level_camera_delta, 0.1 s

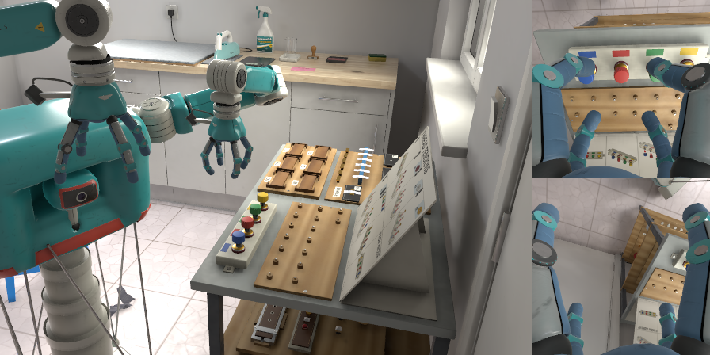R -245 293 679, 0 100 0, 67 0 75, 126, tips 0 -73 123, 72 0 123, 0 72 123, -72 0 123. L -84 450 1022, -1 100 1, -47 -1 88, 66, tips 0 40 123, 40 0 123, 0 -39 123, -40 0 123. Base. Camera 1450, 1 42 91, 100 -2 0

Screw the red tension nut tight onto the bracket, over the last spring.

done
